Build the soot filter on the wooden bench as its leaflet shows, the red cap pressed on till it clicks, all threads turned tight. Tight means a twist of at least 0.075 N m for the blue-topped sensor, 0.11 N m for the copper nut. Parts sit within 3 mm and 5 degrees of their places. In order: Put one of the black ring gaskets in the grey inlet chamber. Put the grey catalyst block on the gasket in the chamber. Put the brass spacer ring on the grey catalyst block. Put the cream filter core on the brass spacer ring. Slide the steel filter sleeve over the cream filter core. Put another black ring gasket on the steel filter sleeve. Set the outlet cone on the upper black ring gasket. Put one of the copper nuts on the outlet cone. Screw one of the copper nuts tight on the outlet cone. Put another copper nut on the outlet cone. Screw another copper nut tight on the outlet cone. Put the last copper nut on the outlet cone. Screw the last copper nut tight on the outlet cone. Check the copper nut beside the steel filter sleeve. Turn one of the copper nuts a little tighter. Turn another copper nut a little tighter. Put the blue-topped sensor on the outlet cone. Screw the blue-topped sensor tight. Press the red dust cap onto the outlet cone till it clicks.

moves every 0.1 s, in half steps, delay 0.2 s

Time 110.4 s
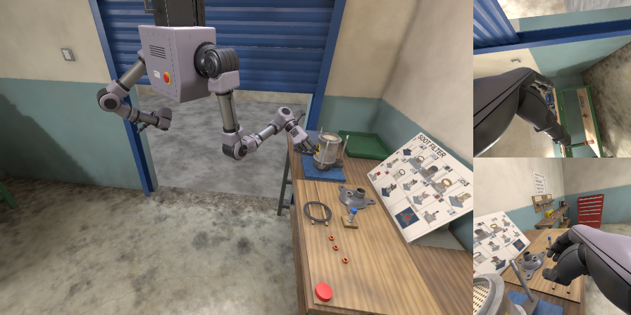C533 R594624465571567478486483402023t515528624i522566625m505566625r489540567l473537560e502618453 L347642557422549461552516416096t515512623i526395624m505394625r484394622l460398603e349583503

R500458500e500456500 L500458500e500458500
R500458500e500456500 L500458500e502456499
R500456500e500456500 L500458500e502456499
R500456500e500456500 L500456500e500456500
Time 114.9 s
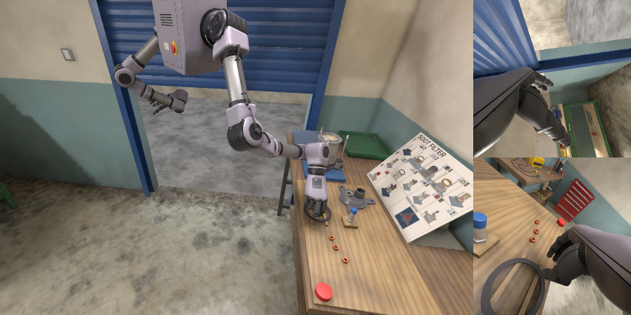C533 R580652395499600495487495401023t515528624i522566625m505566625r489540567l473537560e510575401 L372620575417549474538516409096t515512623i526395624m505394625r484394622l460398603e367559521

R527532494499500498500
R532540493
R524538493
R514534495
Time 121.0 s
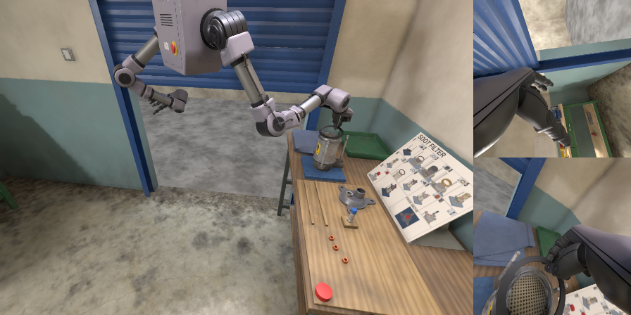C533 R628611498513598515564481575003t515538624i521557625m505555625r488543556l472540551e535583438 L372620575417549474538516409096t515512623i526395624m505394625r484394622l460398603e367559521

hold
R500502500498500501500
R502506499496500505500
R504508499495500506500
R504510499495500506500
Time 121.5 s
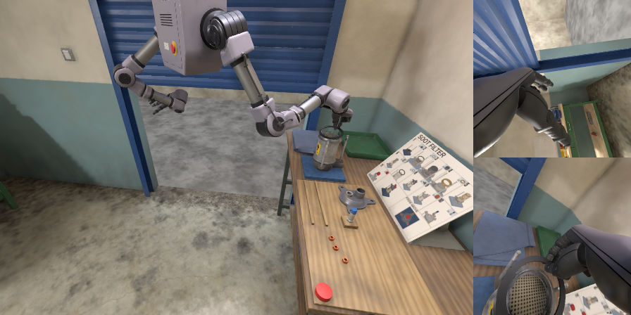C533 R628611498512598514564481575003t515538624i521557625m505555625r488543556l472540551e535583438 L372620575417549474538516409096t515512623i526395624m505394625r484394622l460398603e367559521

R502510499496500505500
R500510500498500504500
R500510500
R500508500
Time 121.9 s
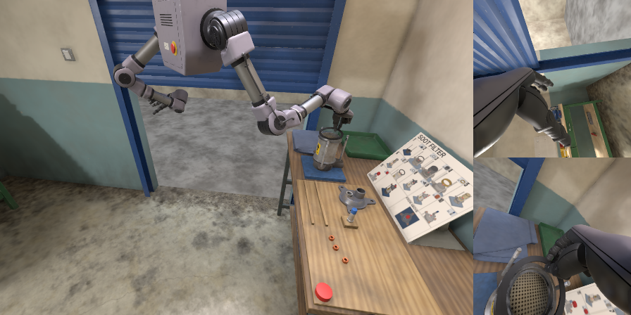C533 R628614498508599511565487575003t515538624i521557625m505555625r488543556l472540551e537582441 L372620575417549474538516409096t515512623i526395624m505394625r484394622l460398603e367559521

R500508500
R500510500
R500510500
R500510500
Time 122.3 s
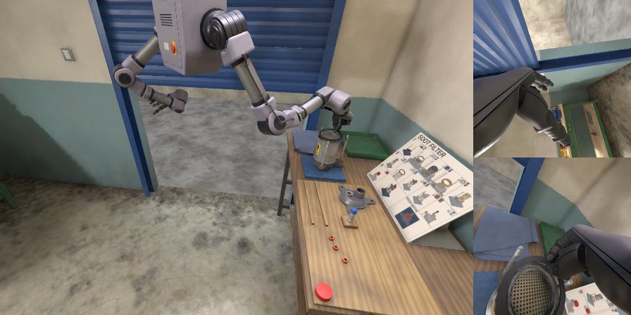C533 R628615498508599511565487575003t515538624i521557625m505555625r488543556l472540551e537582441 L372620575417549474538516409096t515512623i526395624m505394625r484394622l460398603e367559521

R500510500
R500500500
hold
hold
hold
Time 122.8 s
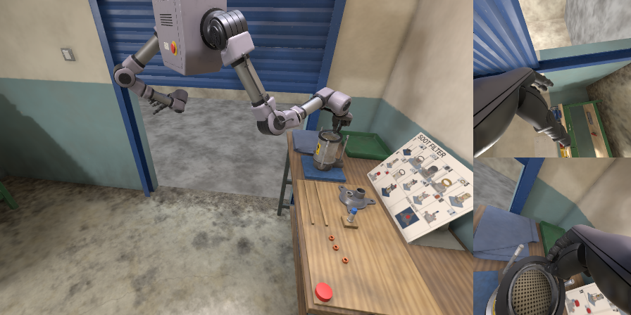C533 R628616498508599511565487575003t515538624i521557625m505555625r488543556l472540551e537583441 L372620575417549474538516409096t515512623i526395624m505394625r484394622l460398603e367559521

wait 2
Rt501516494i499492497m500492496
Rt500505498i500497499m500497499
Rt500499500i500501500m500501500
hold
Ri500501500m500501500
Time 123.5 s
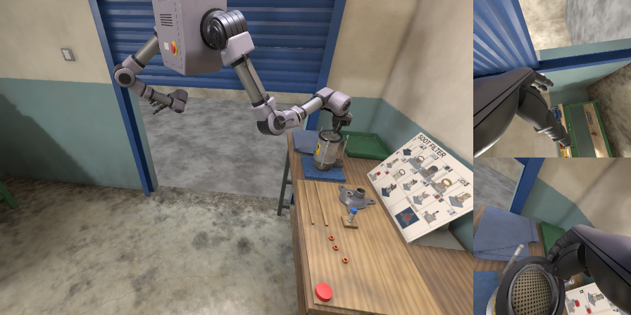C533 R628616498508599511565487575004t515538624i521557625m505555625r488543556l472540551e537583441 L372620575417549474538516409096t515512623i526395624m505394625r484394622l460398603e367559521

Rt500500499i500501500m500501500
Rt500498500i500503500m500503500
Rt500494500i501505500m500506500r500499503l500499502
Rm500505500r500499505l501498505
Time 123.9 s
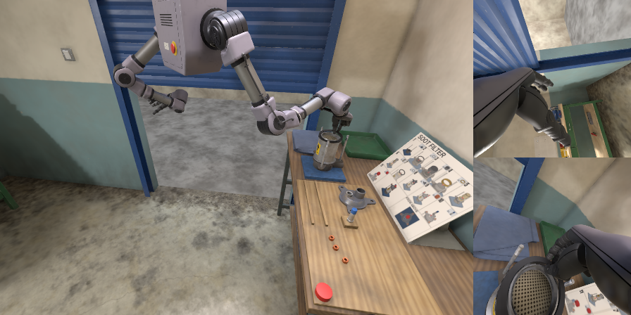C533 R628616498508599511565487575007t515536624i522559625m505558625r488543556l472540551e537583441 L372620575417549474538516409096t515512623i526395624m505394625r484394622l460398603e367559521

Rt500497500r500499505l501498507
Ri500500501r500499506l500499505
Ri500499500r500499505l500500504
R499500498i500499500r500499504
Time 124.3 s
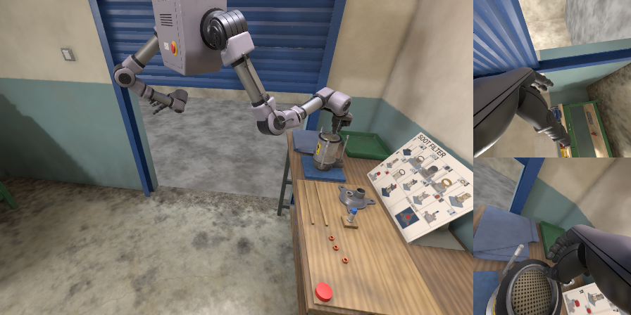C533 R628616498508599511565487575018t515531624i522564625m505563625r488542561l473538557e537583441 L372620575417549474538516409096t515512623i526395624m505394625r484394622l460398603e367559521

hold
hold
R500470500t500498500i500502500m500502500
R500444493501502502500t500495500i501505500m500505500
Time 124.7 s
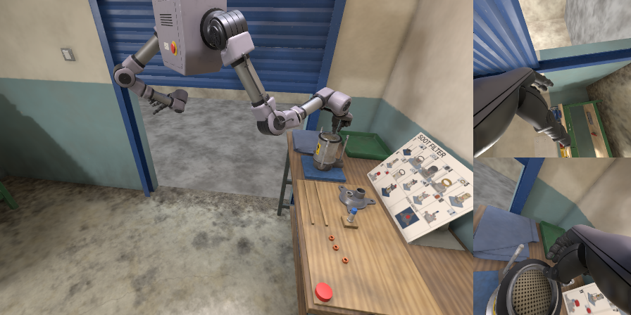C533 R628616498508599511565487575017t515531624i522563625m505563625r489540565l473538559e537583441 L372620575417549474538516409096t515512623i526395624m505394625r484394622l460398603e367559521

R506442459506514505500t500492500i501508500m500508500
R509464421514528510500t500490500i501510500m500510500
R511486388519538514500t500489500i501511500m500511500
R512500373523544516500t500490500i501509500m500509500
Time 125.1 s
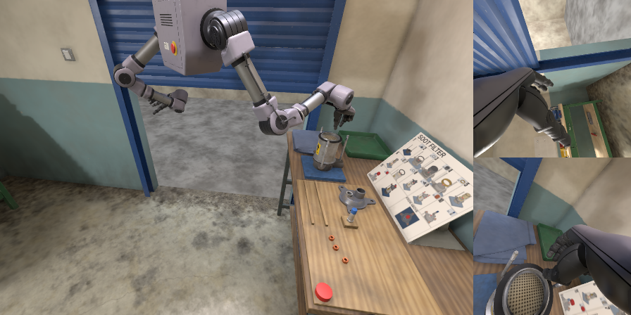C533 R629607493506599513570487570029t515525625i522569625m505569625r489540566l473538559e538579430 L372620575417549474538516409096t515512623i526395624m505394625r484394622l460398603e367559521

R513514370524546517500
R513522370524546517500
R513534374523544516500i500501500
R512546373523544513500
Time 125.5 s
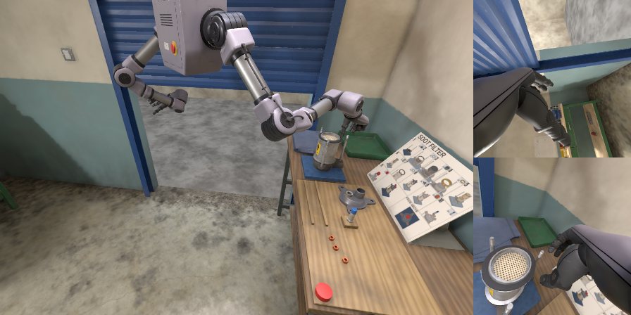C533 R631608467501596527589487543050t515514625i523579625m505580625r489540566l473538559e536565402 L372620575417549474538516409096t515512623i526395624m505394625r484394622l460398603e366559521

R510558379522542511500
R508566388521540510500
R509572389521540510500
R507574391520538508500
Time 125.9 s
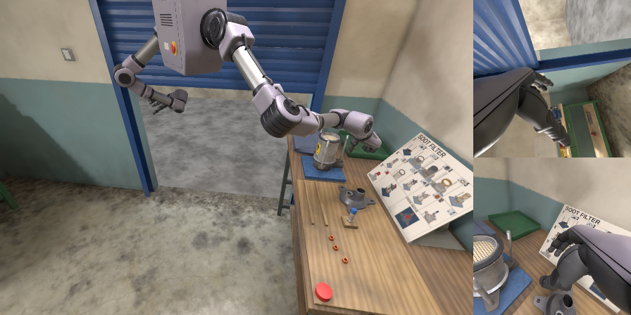C533 R634617443503590543599491512052t515513625i523580625m505580625r489540566l473538559e533556391 L372620575417549474538516409096t515512623i526395624m505394625r484394622l460398603e367559521

R508576395520538508500
R508574412517534508500
R508566456511520505500
R507556493
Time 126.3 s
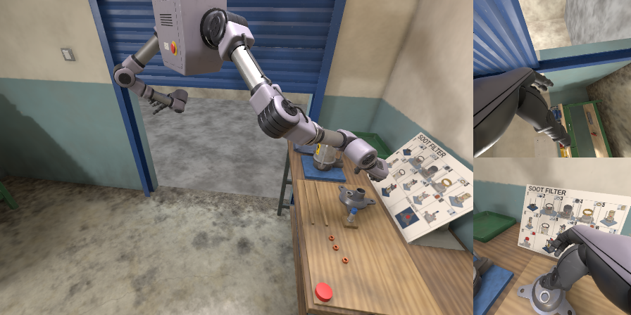C533 R636632421510583554599498484052t515513625i523580625m505580625r489540566l473538559e533559393 L372620575417549474538516409096t515512623i526395624m505394625r484394622l460398603e367559521

R505534511
hold
hold
hold
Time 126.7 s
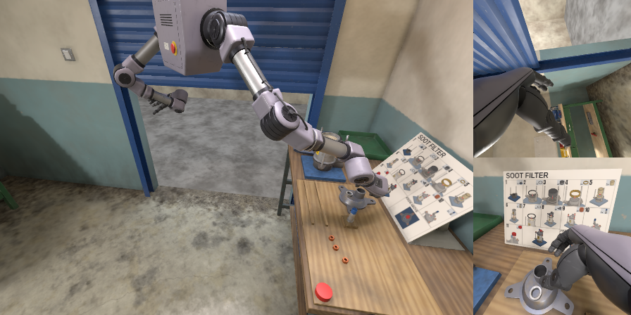C533 R637641419512581557598500479052t515513625i523580625m505580625r489540566l473538559e535564400 L372620575417549474538516409096t515512623i526395624m505394625r484394622l460398603e367559521

R503518508498502501500
R503534515
R504538519500502500500
R503532515
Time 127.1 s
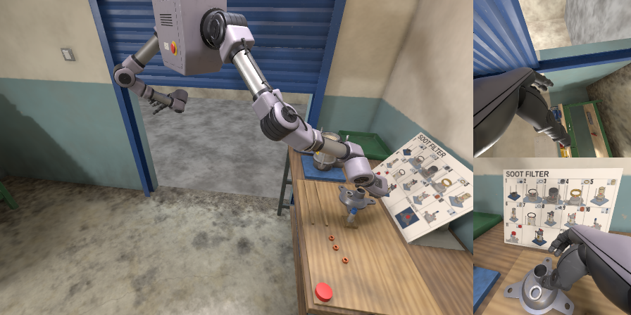C533 R637644420512582556598500478052t515513625i523580625m505580625r489540566l473538559e536566403 L372620575417549474538516409096t515512623i526395624m505394625r484394622l460398603e367559521

R504528509
R502528511
R503526512
R502526511
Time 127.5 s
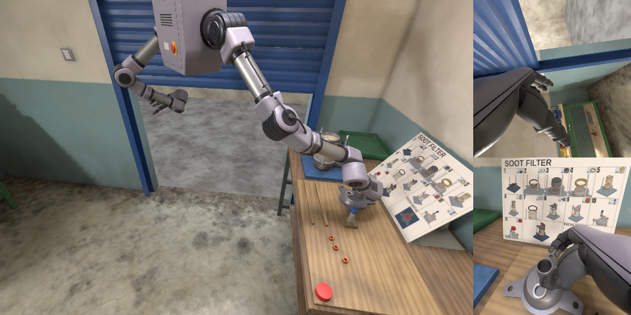C533 R638650422513582556597500478052t515513625i523580625m505580625r489540566l473538559e538568408 L372620575417549474538516409096t515512623i526395624m505394625r484394622l460398603e367559521

R502516506
R501506502
hold
hold
